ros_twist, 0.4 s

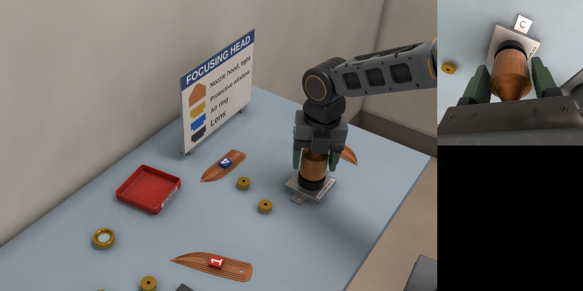R 424 -104 73, 1 0 -100, -89 -46 -1, 61. Camera 171 650 753, 41 -65 -64, -84 -54 0

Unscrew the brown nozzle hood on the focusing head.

twist: {linear: {x: 0.001, y: -0.001, z: 0.000}, angular: {x: 0.04, y: 0.01, z: -2.22}}
gripper: {position: 0.061}
